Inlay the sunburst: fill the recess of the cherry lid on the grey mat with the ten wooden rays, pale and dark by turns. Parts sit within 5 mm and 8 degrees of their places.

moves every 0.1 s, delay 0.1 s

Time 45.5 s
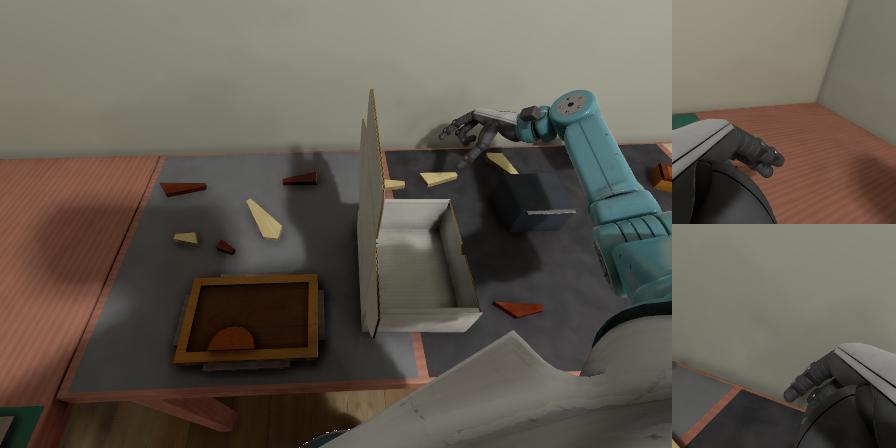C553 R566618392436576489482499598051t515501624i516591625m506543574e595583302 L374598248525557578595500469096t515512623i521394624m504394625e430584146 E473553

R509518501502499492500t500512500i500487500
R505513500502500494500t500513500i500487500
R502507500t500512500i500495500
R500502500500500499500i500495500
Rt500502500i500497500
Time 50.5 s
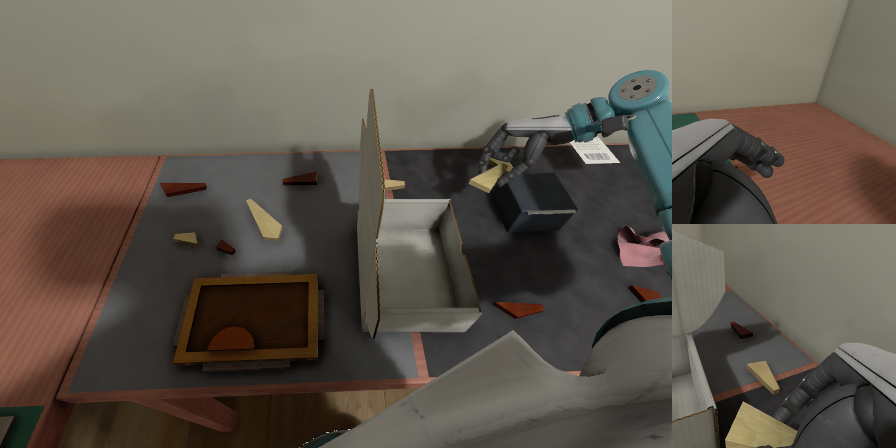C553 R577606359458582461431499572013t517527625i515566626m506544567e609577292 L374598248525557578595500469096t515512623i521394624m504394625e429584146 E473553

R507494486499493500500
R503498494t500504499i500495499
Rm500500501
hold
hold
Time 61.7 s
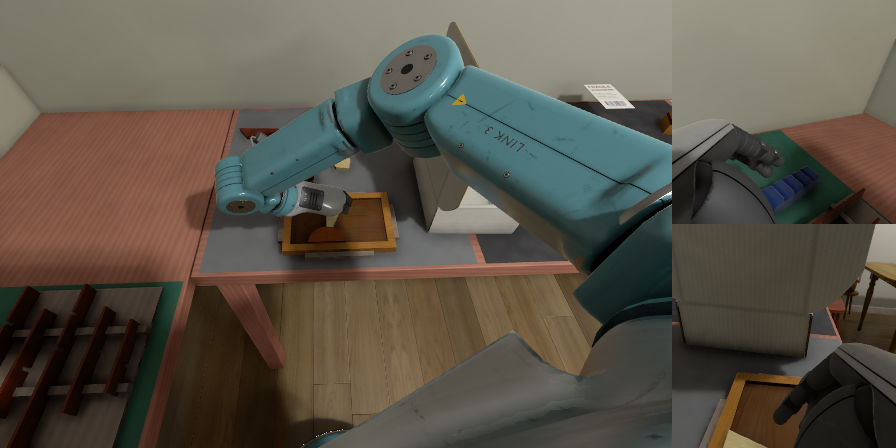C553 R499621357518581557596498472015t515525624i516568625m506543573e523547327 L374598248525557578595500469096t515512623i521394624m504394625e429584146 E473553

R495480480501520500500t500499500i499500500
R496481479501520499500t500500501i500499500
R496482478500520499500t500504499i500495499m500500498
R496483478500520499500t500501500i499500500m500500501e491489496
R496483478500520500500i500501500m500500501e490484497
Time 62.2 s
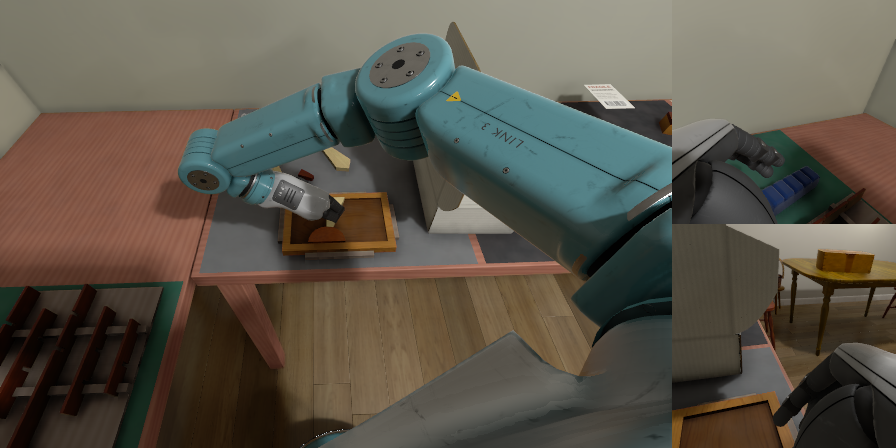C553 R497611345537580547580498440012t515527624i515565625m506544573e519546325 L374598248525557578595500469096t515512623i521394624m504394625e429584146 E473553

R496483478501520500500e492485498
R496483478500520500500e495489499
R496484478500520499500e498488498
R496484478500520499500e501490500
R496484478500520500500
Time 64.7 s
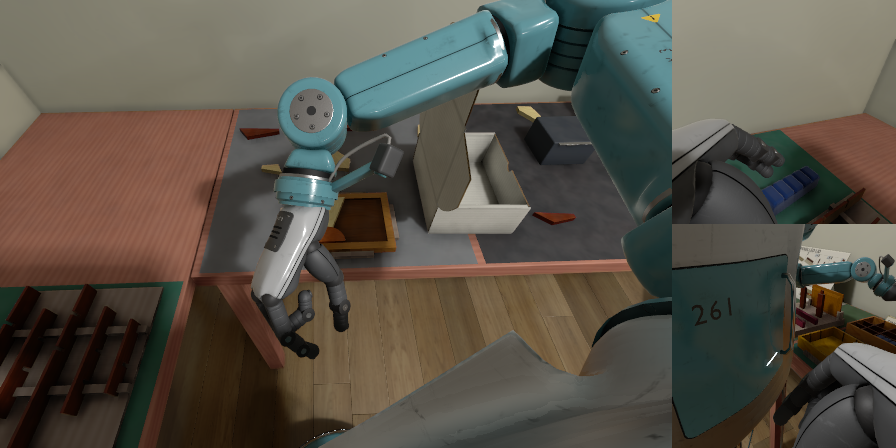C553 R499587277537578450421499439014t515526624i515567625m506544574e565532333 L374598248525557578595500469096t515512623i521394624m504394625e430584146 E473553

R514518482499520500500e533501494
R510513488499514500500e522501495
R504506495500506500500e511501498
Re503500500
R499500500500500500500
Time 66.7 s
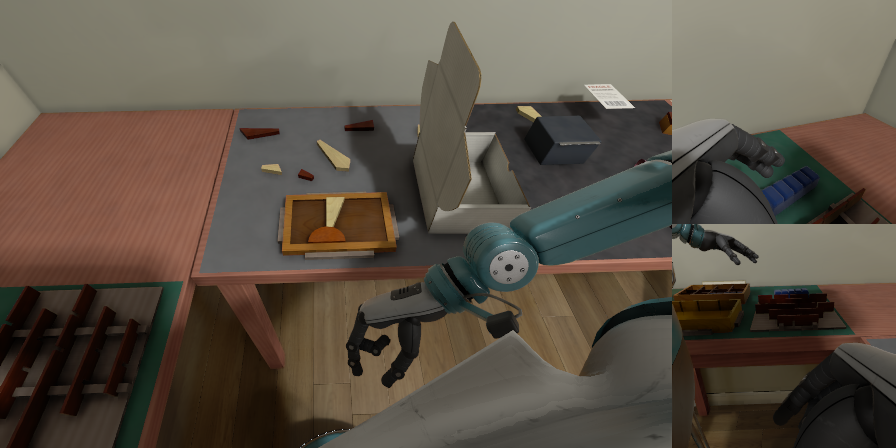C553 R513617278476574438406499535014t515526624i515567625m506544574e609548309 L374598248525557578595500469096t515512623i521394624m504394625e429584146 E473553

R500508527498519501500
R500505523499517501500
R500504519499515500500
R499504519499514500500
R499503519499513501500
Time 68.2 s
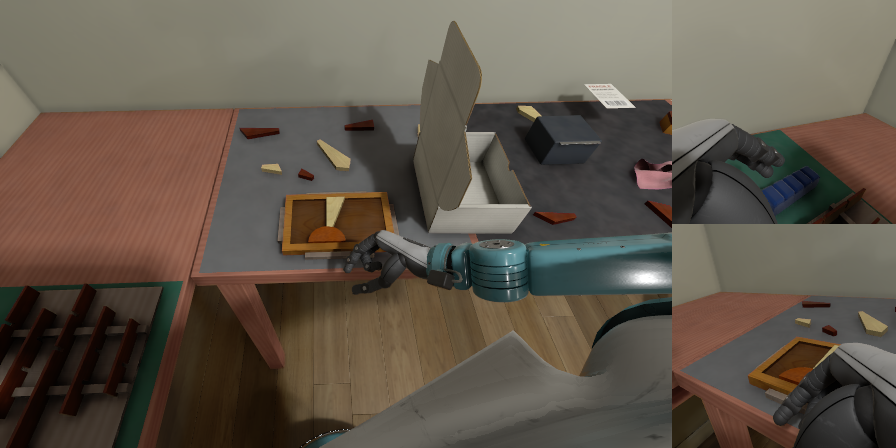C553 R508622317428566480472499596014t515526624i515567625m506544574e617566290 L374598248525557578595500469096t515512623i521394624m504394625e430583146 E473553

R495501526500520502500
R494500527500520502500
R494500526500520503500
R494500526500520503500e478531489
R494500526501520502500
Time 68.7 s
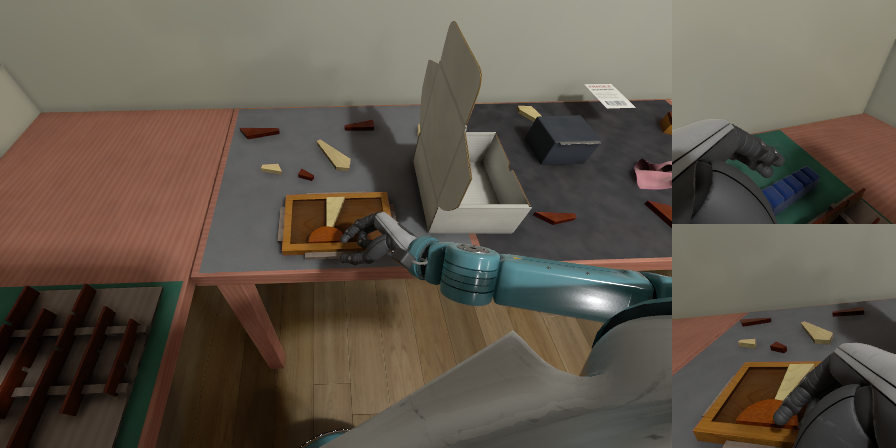C553 R505622333422562509512499599014t515526624i515567625m506544574e608586281 L374598248525557578595500469096t515512623i521394624m504394625e429583146 E473553

R493501526501520502500
R493501525501520502500
R493501527501519502500
R493501533501516502500e465522503
R491501540501513502500e467515513
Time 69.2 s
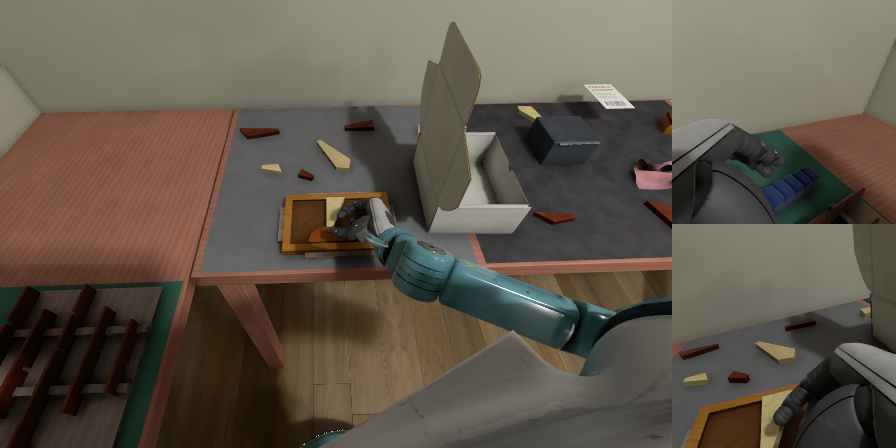C553 R502623347427559534542499591014t515526624i515567625m506544574e594599277 L374598248525557578595500469096t515512623i521394624m504394625e429584146 E473553

R490502548501507502500e472507523
R489502554501502502500e475500530
R489503556501500501500e476496533
R490505553e476494531
R492508544e478494524
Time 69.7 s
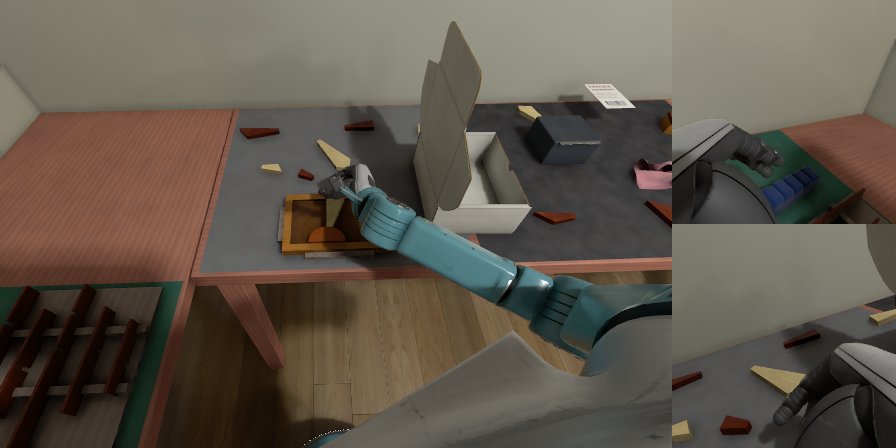C553 R496624374428556541550499587014t515526624i515567625m506544574e579602289 L374598248525557578595500469096t515512623i521394624m504394625e429584146 E473553

R494508532e483496517
R497505516e491498508
Re498500502
hold
hold
R492504505
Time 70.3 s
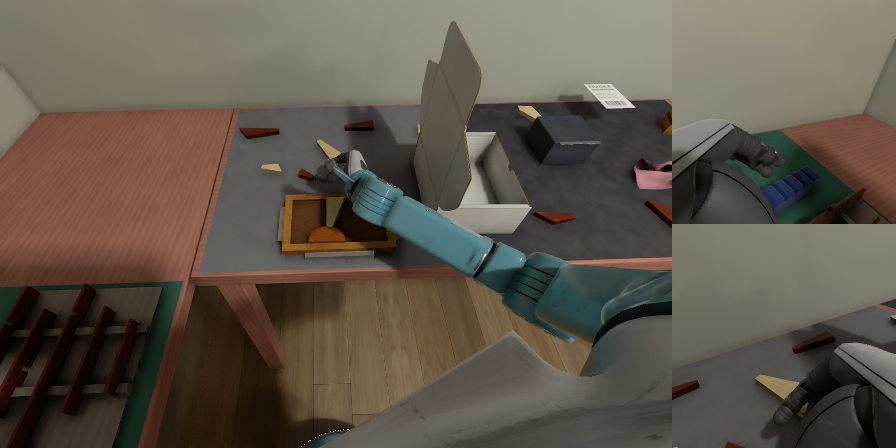C553 R494626385428556541549499587014t515526624i515567625m506544574e572600297 L374598248525557578595500469096t515512623i521394624m504394625e429584146 E473553

R484509509
R480513511
R482514511
R485513509
R488511506
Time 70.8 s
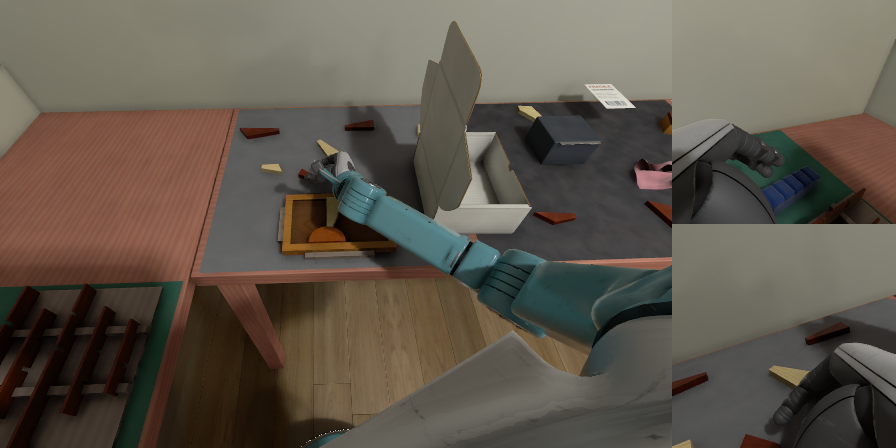C553 R487631389428556541549499587014t515526624i515567625m506544574e563601299 L374598248525557578595500469096t515512623i521394624m504394625e430583146 E473553

R493509504
R496506503
R498503501
hold
Rt499500500
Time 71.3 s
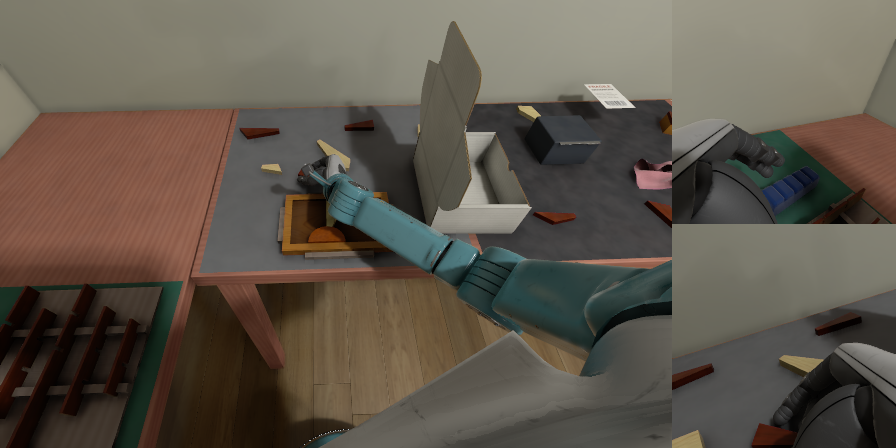C553 R483635391428556541549499587014t516527624i515567625m506544574e557601299 L374598248525557578595500469096t515512623i521394624m504394625e429583146 E473553

Rt499504500i500496500
hold
Rt499504500i500496500
Rt499504500i500496500
Ri500495500
Rt498504500i500495500
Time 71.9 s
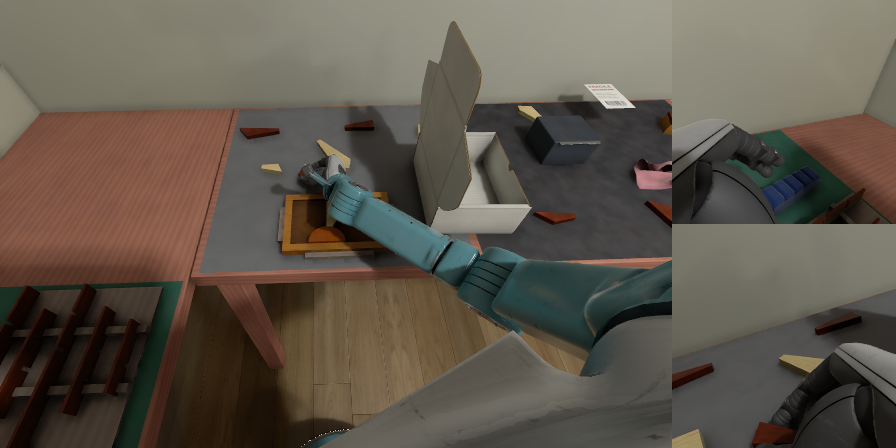C553 R483635391428556541549499587008t517531624i516563625m506544574e557601299 L374598248525557578595500469096t515512623i521394624m504394625e429583146 E473553

Rt499501499i500498499
Rt499505498i500495498m500500498
Rm500500497
Rt499506499i501495499m500500497
Rm500500497
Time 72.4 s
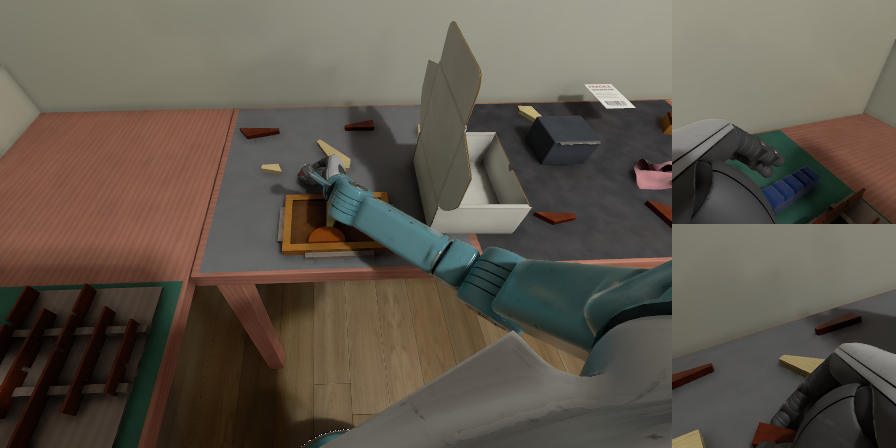C553 R483635391428556541549499587005t516532624i516560625m506544572e557601299 L374598248525557578595500469096t515512623i521394624m504394625e429583146 E473553

hold
R501499500t499505499m500500497
R501497500
R500492501t499504499i500496499m500500497e504497503
R499487501t500503499e505496505
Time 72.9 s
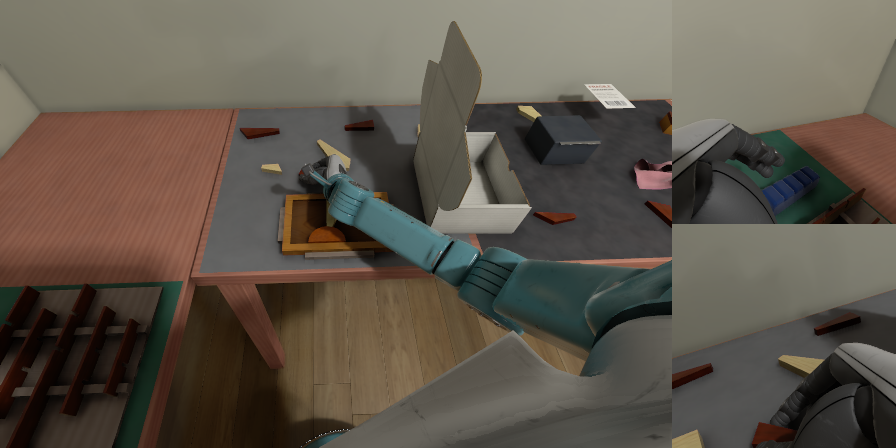C553 R484634391429557541549499587005t516532624i516560626m506544569e557601299 L374598248525557578595500469096t515512623i521394624m504394625e430583146 E473553

R499480497m500500499e508497503
R500471490m500500501e512498501
R500468479t501504499e515501496
R500473464e517506487
R500482454500497501500e521508482
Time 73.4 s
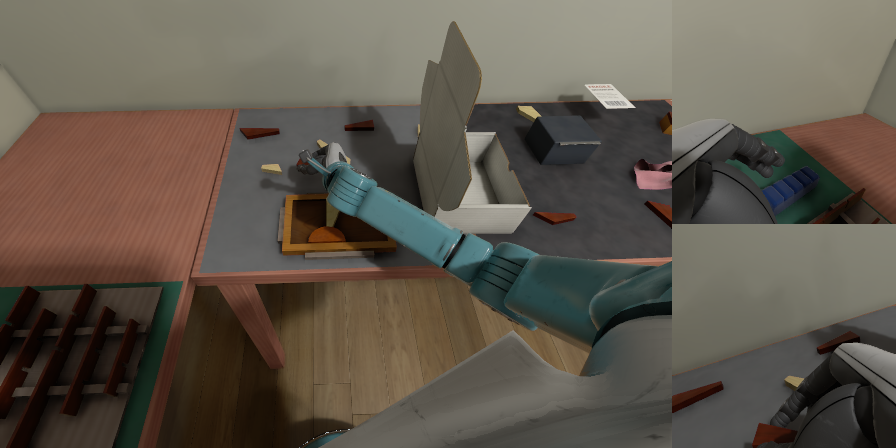C553 R483622385429556541549499587006t516531624i515560626m506544568e564601298 L374598248525557578595500469096t515512623i521394624m504394625e429584146 E473553

R500490450500491501500e528505482
R501498449500486500500e533501483
R501503448500484500500e534498484
R500508449500484500500t501506499i501495499e532496484
R500512451500484500500m500500499e529495485
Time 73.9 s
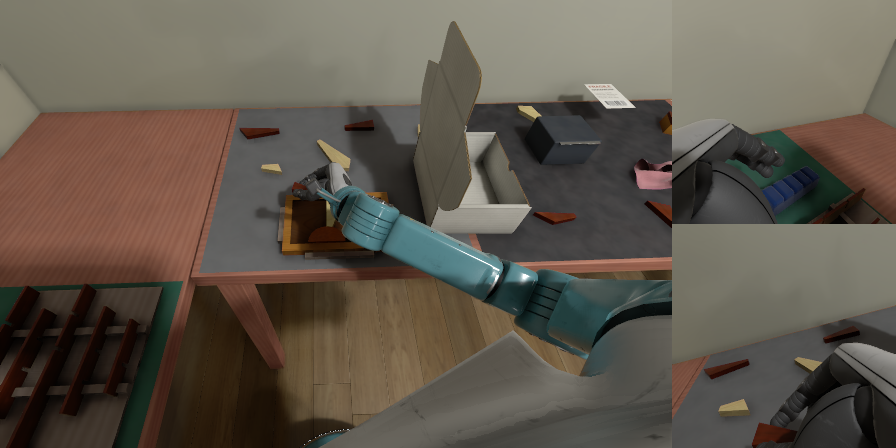C553 R484618361423556529535499594006t516531624i515560626m506544568e577602291 L374598248525557578595500469096t515512623i521394624m504394625e429583146 E473553

R500517460500486500500e524495487
R500520474500489501500t500505499
R500517487500492500500t500504499
R500510495
Rm500500501
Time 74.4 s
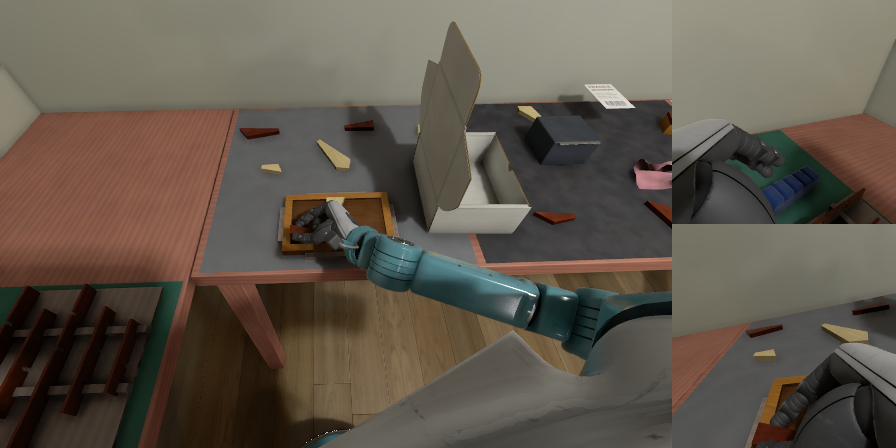C553 R483626343418556512513499599005t516532625i516560626m506544567e587600285 L374598248525557578595500469096t515512623i521394624m504394625e429584146 E473553

R500500500i500496499
hold
hold
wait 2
R500500501
hold
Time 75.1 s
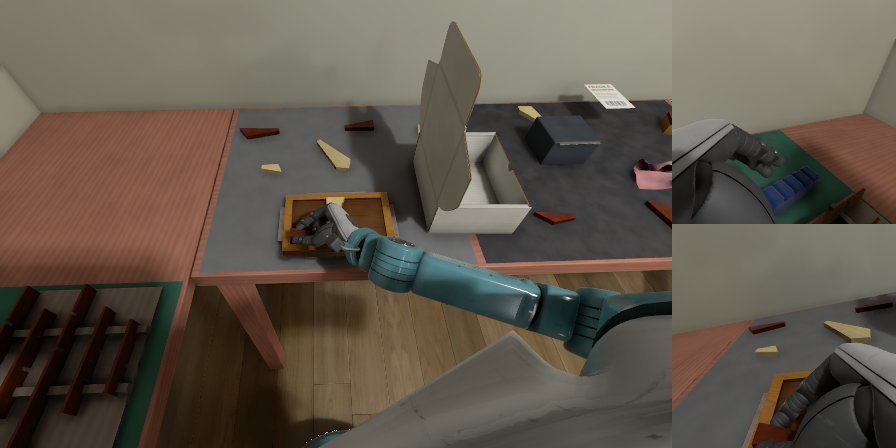C553 R483627342418556511512499599005t516532625i515561626m506544568e587600285 L374598248525557578595500469096t515512623i521394624m504394625e429584146 E473553

hold
hold
R499501500500501492500
R497503501499501483500
R495504501499501480500
R496505500499500482500
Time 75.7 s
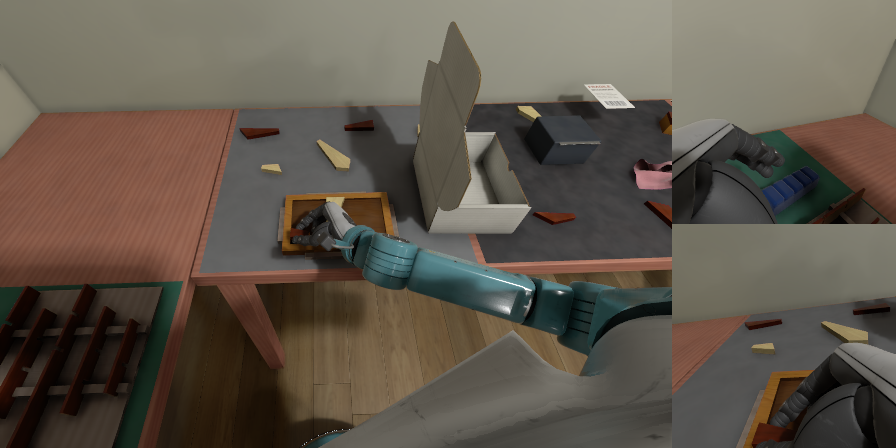C553 R483628343425565511513498599005t516532625i515561626m506544568e585600288 L374598248525557578595500469096t515512623i521394624m504394625e429584146 E473553

R496503499499500489500
R497501499
R498502499500500504500
R501502499501500510500
R503503499502500514500e514500488
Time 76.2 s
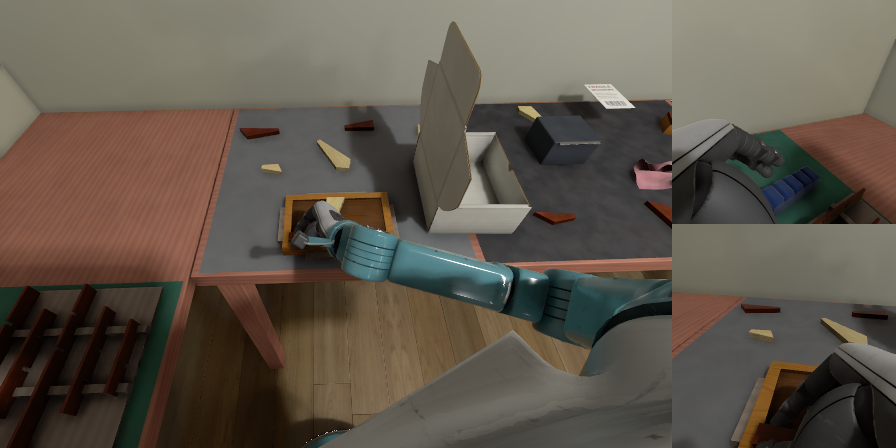C553 R482630342435576511513497599005t516532625i515561626m506544568e580600292 L374598248525557578595500469096t515512623i521394624m504394625e430584146 E473553

R503504499502500514500t500503499i500496499
R502503500t500501500i500499500
R502502500500500503500t500499500i500501500
Rt499498500i500501500
Rt499497500i500502500
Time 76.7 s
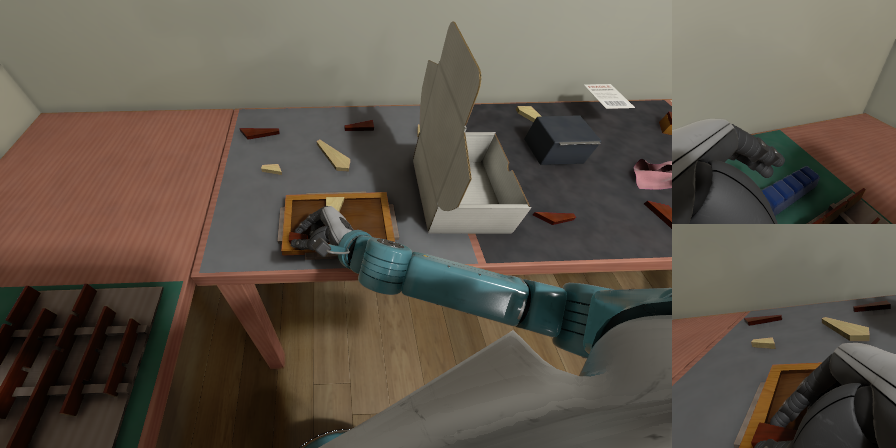C553 R482630342423563512514497599006t517532625i515562626m506544568e584600287 L374598248525557578595500469096t515512623i521394624m504394625e429584146 E473553

Rt499497500i500502500
Rt499495500i500503499
Rt498495500
Rt498495500i499502500
hold
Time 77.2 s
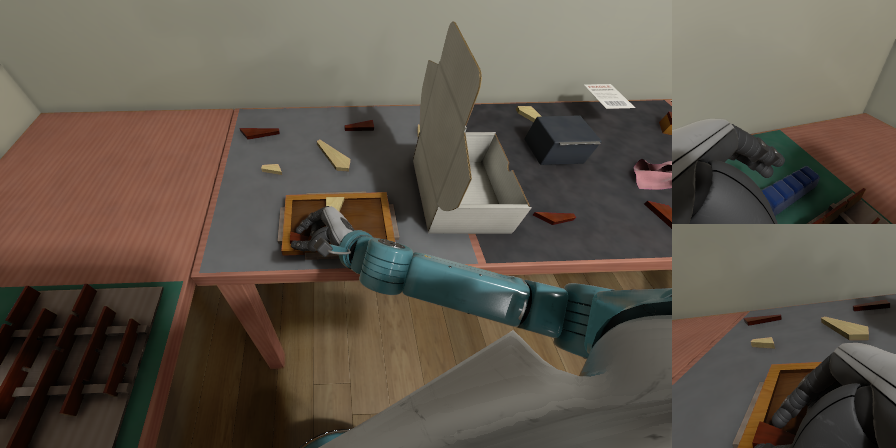C553 R483631342423563512514497599011t518528624i515565625m506544568e585600287 L374598248525557578595500469096t515512623i521394624m504394625e429584146 E473553

hold
Rt497497501
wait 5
Rt497498500
hold
hold
Rt497504500i501493500m500499506
R500500500t498505500
Rt498505500i501492499
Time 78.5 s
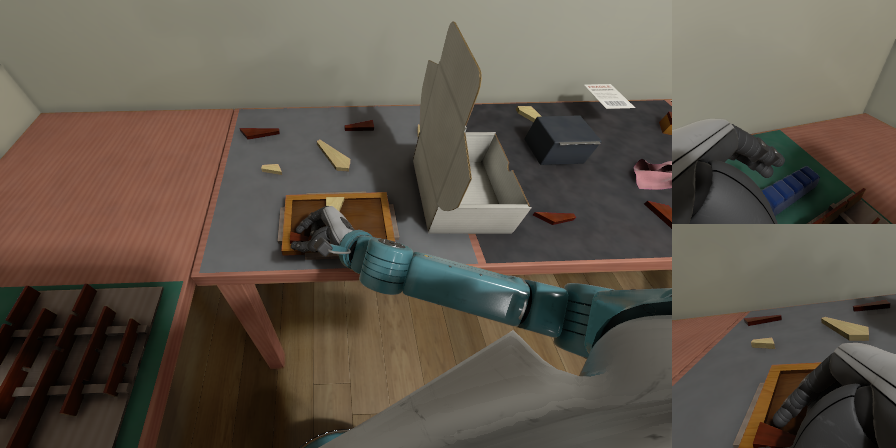C553 R483630342423563512514497599012t517527625i515565626m506544569e585600287 L374598248525557578595500469096t515512623i521394624m504394625e429584146 E473553

Rt499505500
Rt499501499
R499500500t499505498i501494498m500500499
R499497500m500500497
R500493500i501495499
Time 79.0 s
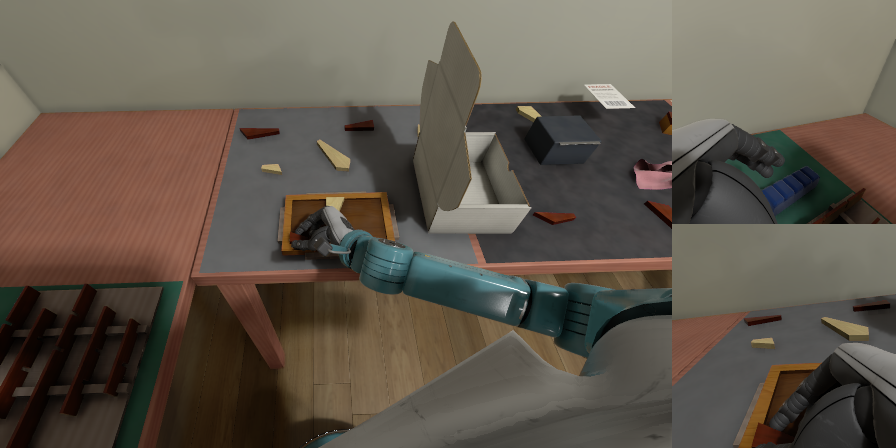C553 R483630342423563512514497599006t516530624i516559626m506543573e585600287 L374598248525557578595500469096t515512623i521394624m504394625e429584146 E473553

R501491500500500497500m500500497
R501491500500500494500m500500497
R500492500500500492500t500501500
R499494500500500491500t500498501i500501501m500500505
Rt500501501i500498501
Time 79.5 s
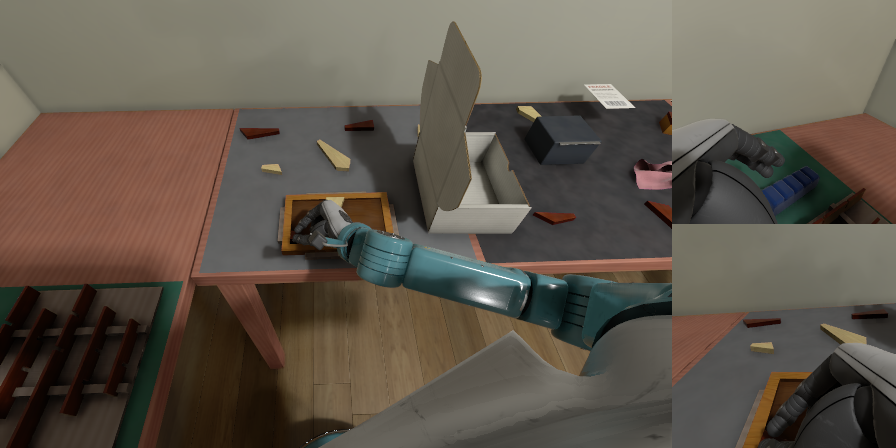C553 R483626342429570512513496599000t516534623i517554625m507544569e583599291 L374598248525557578595500469096t515512623i521394624m504394625e429584146 E473553

Rt500502501
Rt500504501i500496500
Rt499505500
Rt499506500
Rt500506500
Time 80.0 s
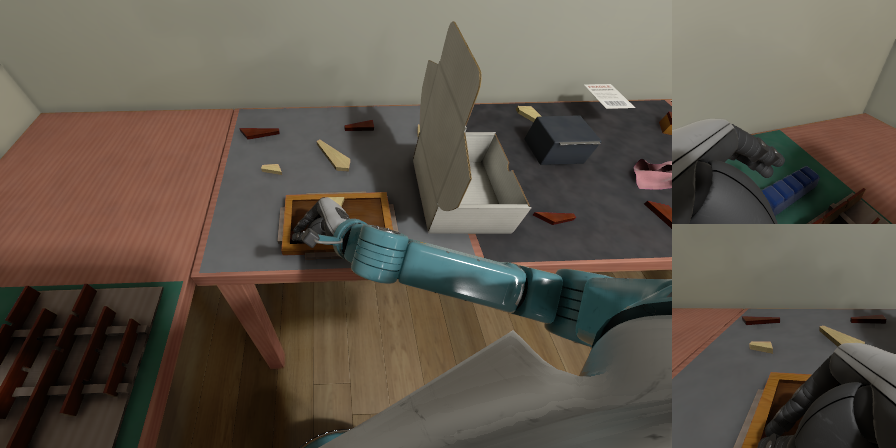C553 R483626342431572512513496599000t515538625i517551625m507543575e583599291 L374598248525557578595500469096t515512623i521394624m504394625e429584146 E473553

Rt500502499i500498499
R500500500498500500500t501498499i500502500
R500500501496499500500t500490499i499512501
R500500502495499501500t500485500i498520502
R500500502495499501500t500486500i499520500
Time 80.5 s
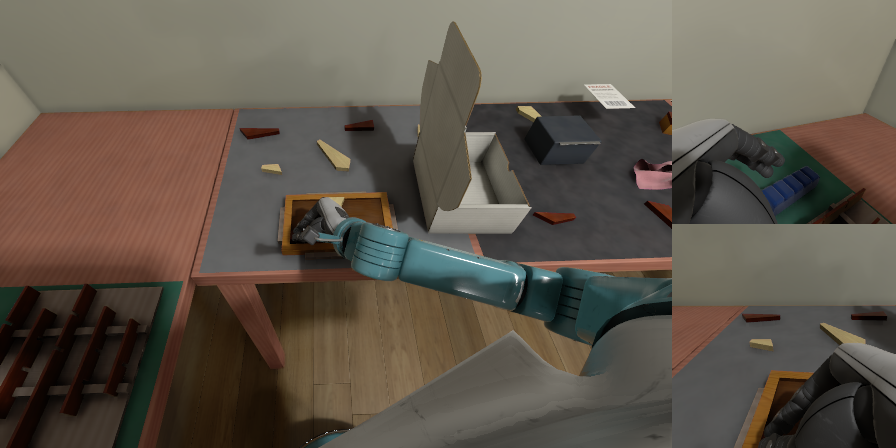C553 R483626342431572510513499599000t515535624i517553626m507543575e583599292 L374598248525557578595500469096t515512623i521394624m504394625e429584146 E473553

R500501501495498501500i499512499
R500501501495498500500
R500500502495499500500
R500500501495499501500
R500501501494499501500
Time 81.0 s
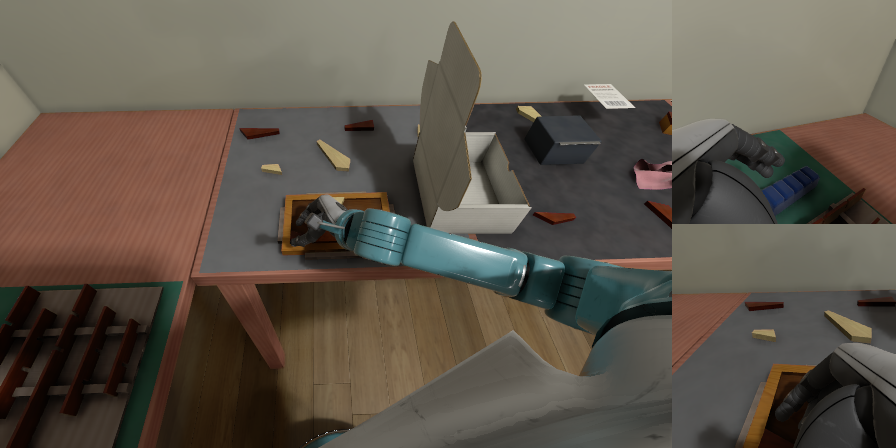C553 R483626343430572502510508599021t515522624i515572626m507544575e583597295 L374598248525557578595500469096t515512623i521394624m504394625e429584146 E473553

R500500501494498501500
R500500502495498500500
R500501502495499500500
R499504501
R500507500
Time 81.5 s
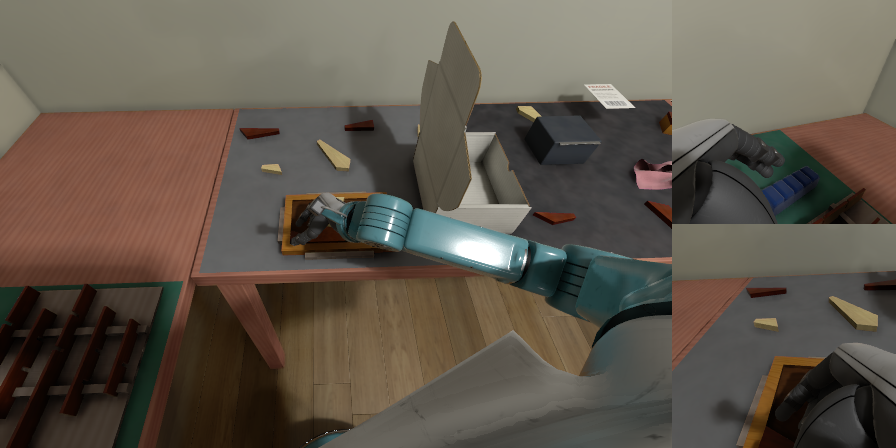C553 R483626343429571493508518598021t515522624i515572626m507544575e584594298 L374598248525557578595500469096t515512623i521394624m504394625e429584146 E473553

R500509499
R500509500
R500506498
R500502496
R500500494
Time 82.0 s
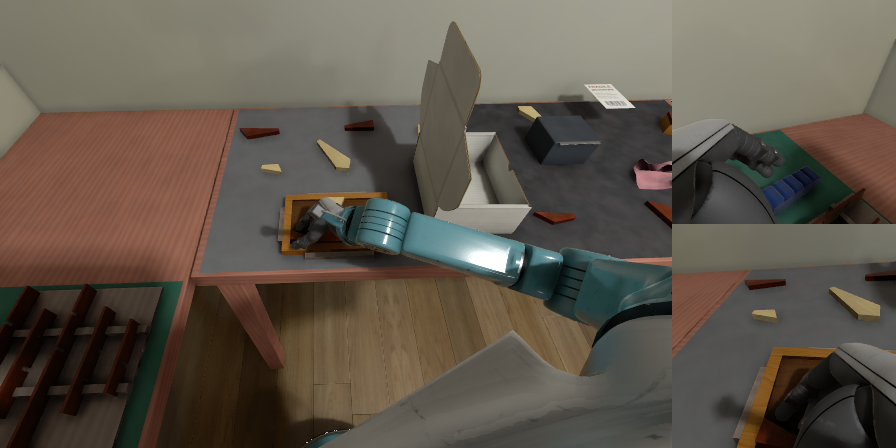C553 R483630343429570492508519598021t515522624i515572626m507544575e583595297 L374598248525557578595500469096t515512623i521394624m504394625e430584146 E473553

R500500494
R500500495
R500500495
hold
hold
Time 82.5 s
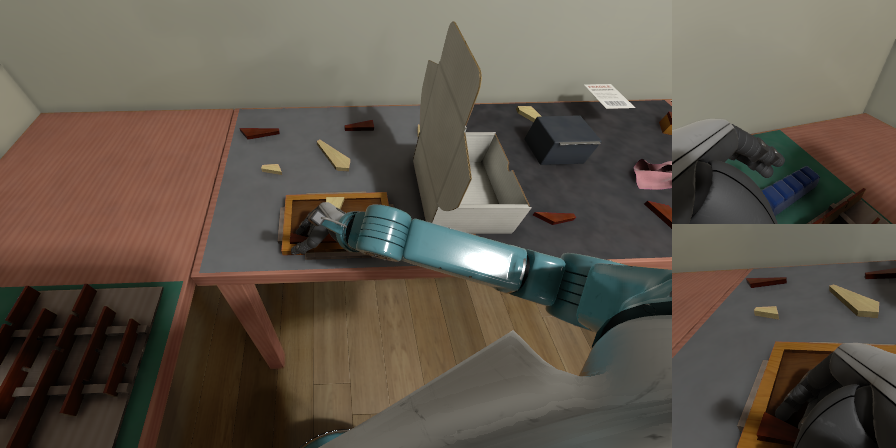C553 R483630340429570492508518598021t515522624i515572626m507544575e584596295 L374598248525557578595500469096t515512623i521394624m504394625e429584146 E473553

R500499502
R500499504
R500494505
R500488503e502494508
R500489502
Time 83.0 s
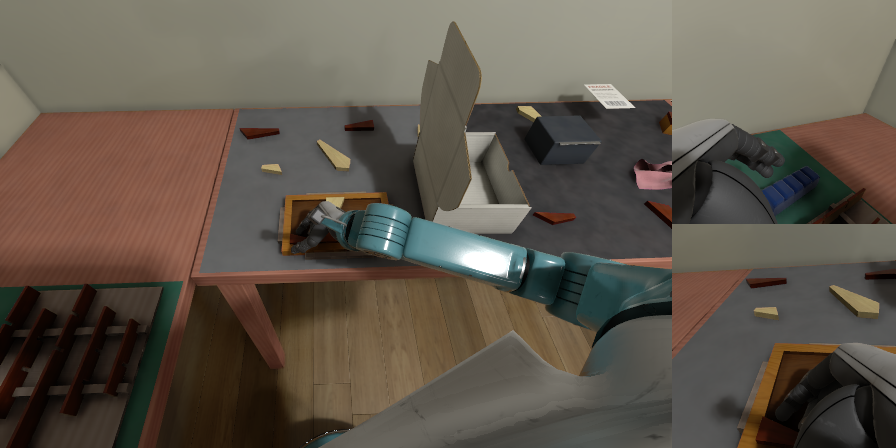C553 R482628341429570492508519598021t515522624i515572626m507544575e584595297 L374598248525557578595500469096t515512623i521394624m504394625e429584146 E473553

hold
R500499500
hold
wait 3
R500500499
hold
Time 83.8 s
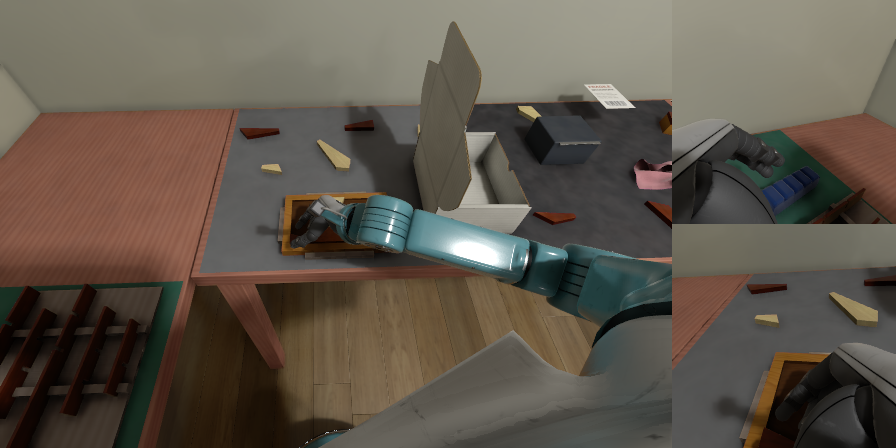C553 R483626341429570492508518598021t515522624i515572626m507544575e584594298 L374598248525557578595500469096t515512623i521394624m504394625e429584146 E473553

hold
hold
R500488499500501501500t500498500i500502500
R502476496500503501500
R510470487502507503500t500498500
R521472478503512504500
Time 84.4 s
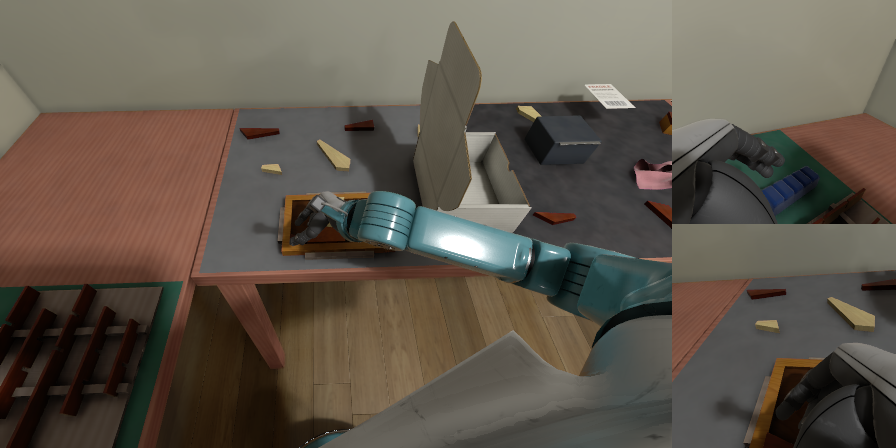C553 R483621340429570494510519598023t515521624i515574626m507544575e584594298 L374598248525557578595500469096t515512623i521394624m504394625e429584146 E473553

R536484475504515505500
R547496479505516506500e541493462
R553504482506516507500e547485458
R554505483506516507500e545480456
R554506484506516507500e540477454
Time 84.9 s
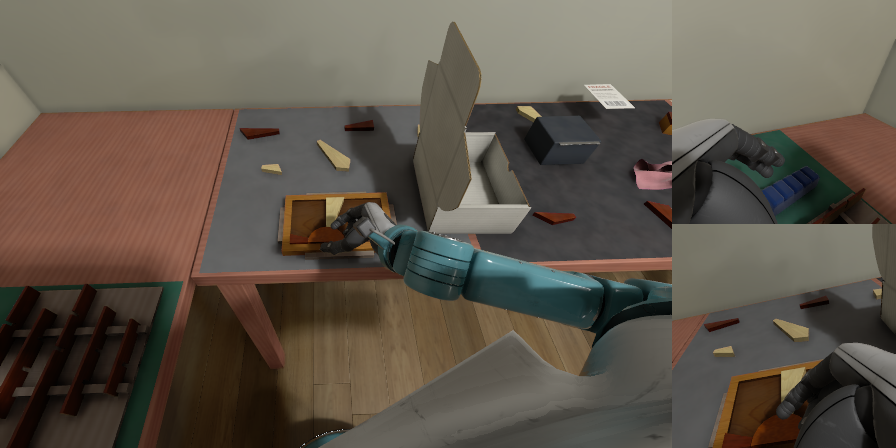C553 R505615330423561521535513593024t515520624i515574626m507544575e605590278 L374598248525557578595500469096t515512623i521394624m504394625e429584146 E473553

R554506485507516506500e535473454
R554506485507515505500e527475447
R553506485507515505500e516481430
R553507486507516504500e502486416
R555506487507516502500e487486411
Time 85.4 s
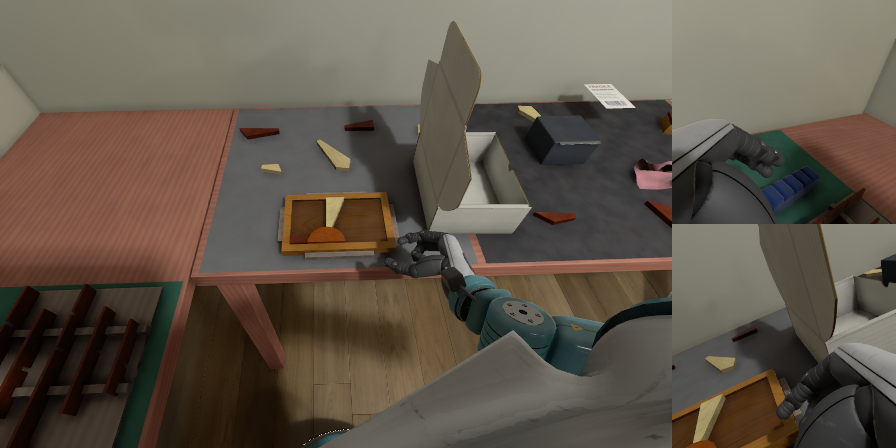C553 R530616324426550545555508583024t515520624i515574626m507544575e617579255 L374598248525557578595500469096t515512623i521394624m504394625e429583146 E473553

R555504490506515501500e476486415
R555502494505515500500e468489428
R553497501503514499500e468493447
R551493509502512498500e476497467
R546485520500508498500e498496494
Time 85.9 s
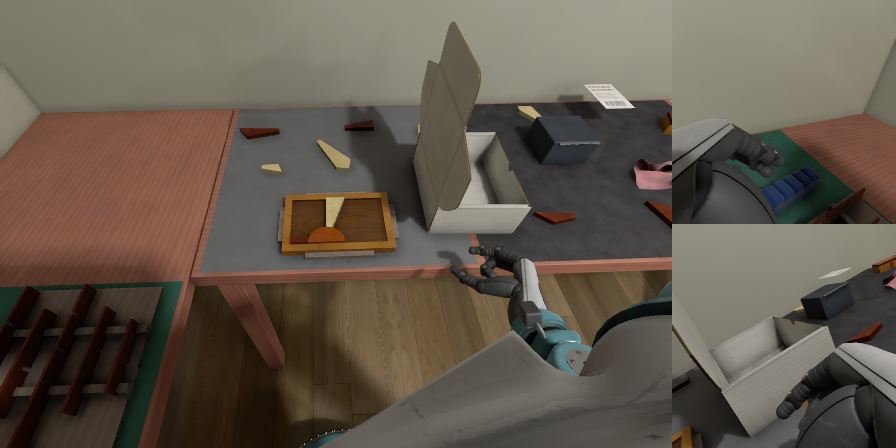C553 R559617321440543567575502566024t515520624i515574626m507544575e606573216 L374598248525557578595500469096t515512623i521394624m504394625e430584146 E473553

R539479530498504497500e520492517
R528474538497501497500e532490535
R519471543496500497500e531493544
R510470546496500497500e526499549
R503469547495501497500e520505551
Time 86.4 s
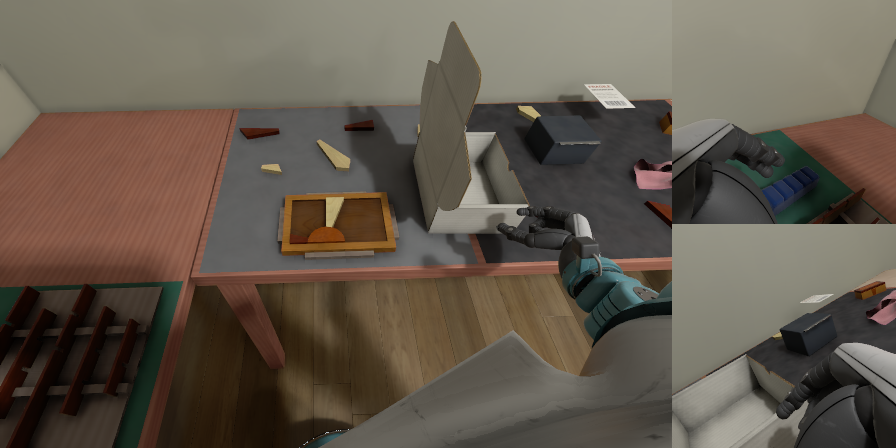C553 R577606337447548569579500561024t515520624i515574626m507544575e615569226 L374598248525557578595500469096t515512623i521394624m504394625e429584146 E473553

R498469547496501497500e516503558
R495469546496500497500
R492471546497500497500
R490472544498500498500
R491476537499501499500e504483550
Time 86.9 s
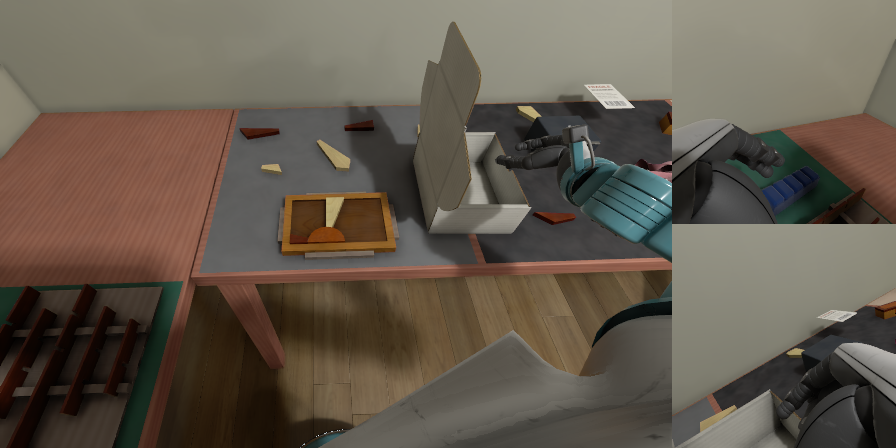C553 R577590361450556566579500561024t515520624i515574626m507544575e624567256 L374598248525557578595500469096t515512623i521394624m504394625e429584146 E473553

R493481527
R496489515
R499497505500500500500
hold
hold
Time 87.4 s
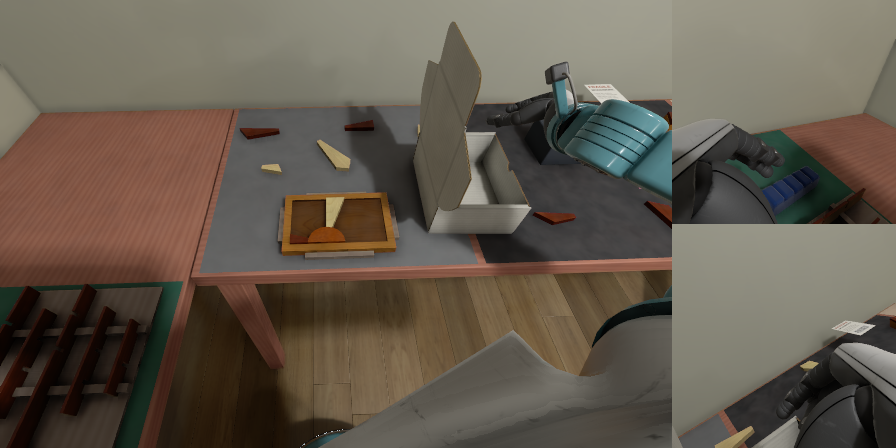C553 R574583373450557565580500560024t515520624i515574626m507544575e625561272 L374598248525557578595500469096t515512623i521394624m504394625e429584146 E473553

R500500500
B501500498
B505500490
B511500480
B518499469
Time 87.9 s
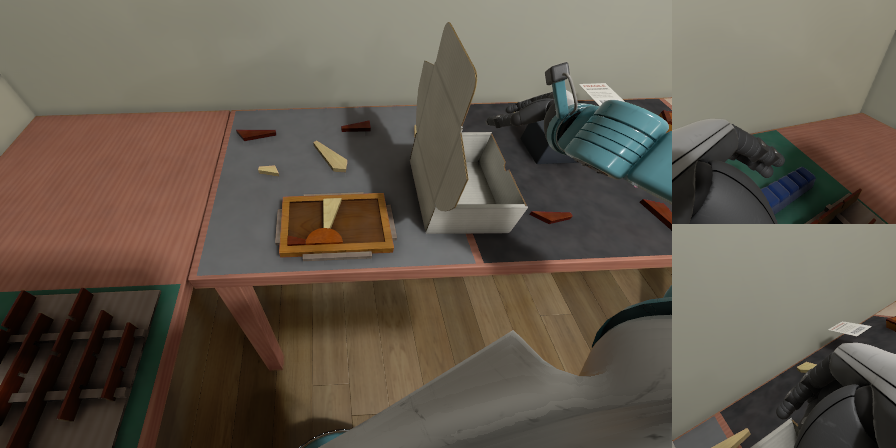C553 R574582374450557565580500560024t515520624i515574626m507544575e625561272 L374598248525557578595500469096t515512623i521394624m504394625e429584147 E473553

B523499459
B528499450
B532498442
B536498435
B539497430
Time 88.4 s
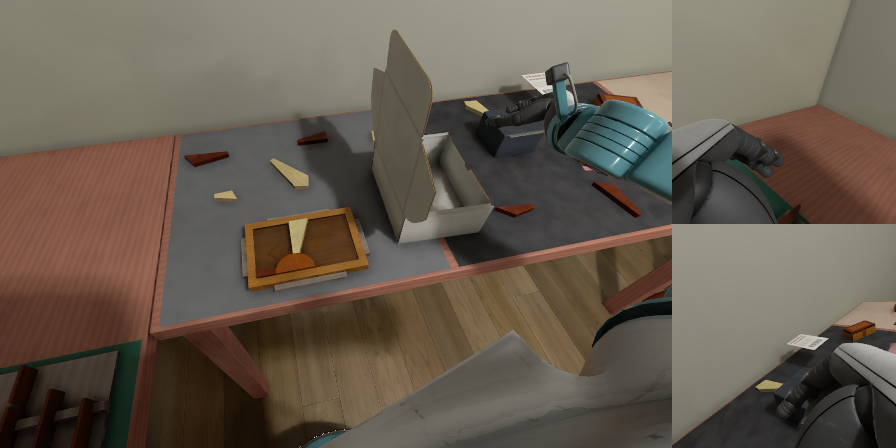C553 R574582373450557565580500560024t515520624i515574626m507544575e625561272 L374598248525557578595500469096t515512623i521394624m504394625e429584147 E473553

B542497426
B543497423
B544497421
B543496421
B542496423
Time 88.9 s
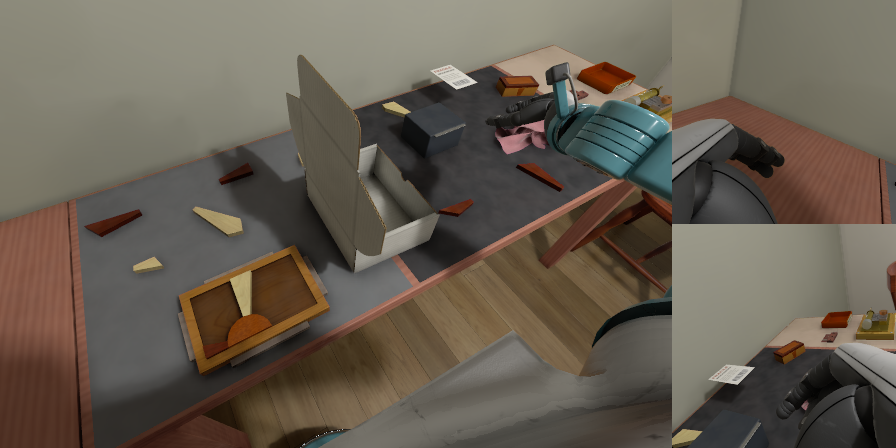C553 R574582373450557565580500561024t515520624i515574626m507544575e624561273 L374598248525557578595500469096t515512623i521394624m504394625e433584142 E473553

B541497427
B539498431
B535498437
B531498444
B526498452
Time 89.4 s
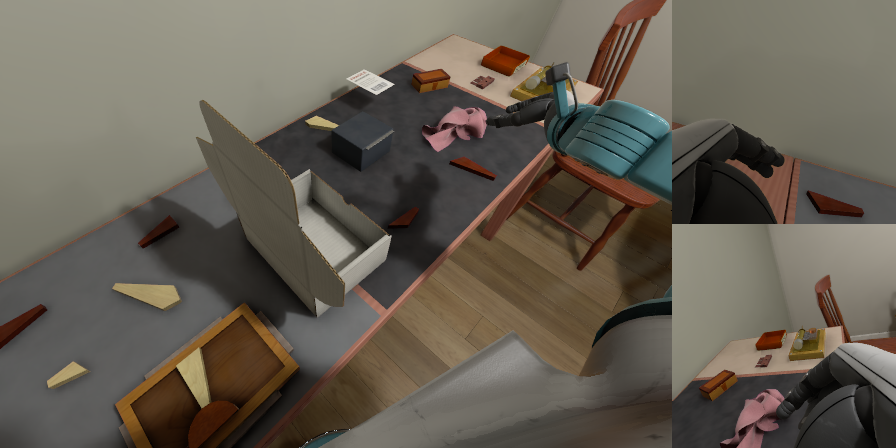C553 R574583373450557565580500561024t515520624i515574626m507544575e625561273 L374598248525557578595500469096t515512623i521394624m504394625e432584143 E473553

B521499461
B516500472
B510500482
hold
hold
